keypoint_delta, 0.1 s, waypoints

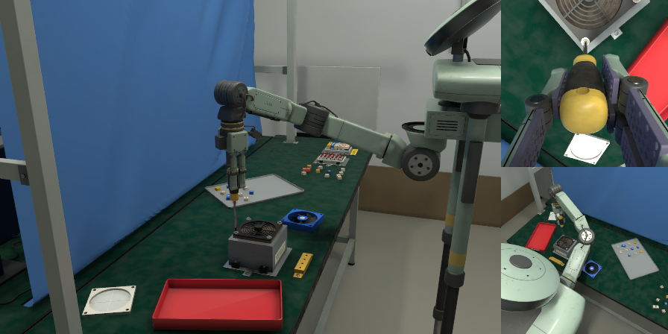R -55 446 1232, 0 100 1, 48 0 -88, 30. Base. Camera 712, -1 31 95, 100 2 0

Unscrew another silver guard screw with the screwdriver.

R501495501525501495473501500 B500500500
